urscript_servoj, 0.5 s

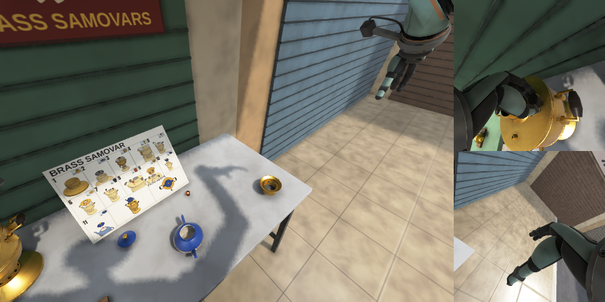R joints 127 83 -102 86 -140 118 -140, 520 -440 530, 0 0 -100, 50 -87 1, 81, tips 13 -10 103, 18 89 104, 3 90 105. L joints 19 91 -22 97 80 -93 116, 435 590 244, 0 0 -100, -36 -93 0, 18, tips 12 -24 104, 20 -55 105, 5 -54 105. Torso joints 269. Base. Camera 134 -9 688, 77 -9 -63, -10 -99 1
servoj([2.2102, 1.4572, -1.7751, 1.4953, -2.4391, 2.0601, -2.4400]) # right
rq_move(0) # right
set_thumb([0.013, -0.010, 0.103]) # right
set_index([0.018, 0.089, 0.104]) # right
set_middle([0.003, 0.090, 0.105]) # right
servoj([0.3350, 1.5807, -0.3762, 1.6926, 1.3997, -1.6205, 2.0264]) # left
rq_move(198) # left
set_thumb([0.012, -0.024, 0.104]) # left
set_index([0.020, -0.055, 0.105]) # left
set_middle([0.005, -0.054, 0.105]) # left
set_torso([0.269])
set_base([0.000, 0.000, 0.0000])

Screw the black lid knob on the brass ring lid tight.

servoj([2.2070, 1.4535, -1.7746, 1.4919, -2.4382, 2.0578, -2.4386]) # right
servoj([-0.1152, 1.7077, -0.0837, 1.5661, 1.7667, -0.7576, 0.4343]) # left
rq_move(246) # left
set_thumb([0.014, -0.040, 0.099]) # left
set_index([0.018, -0.046, 0.103]) # left
set_middle([0.005, -0.047, 0.102]) # left
set_base([0.000, 0.000, -0.0003])
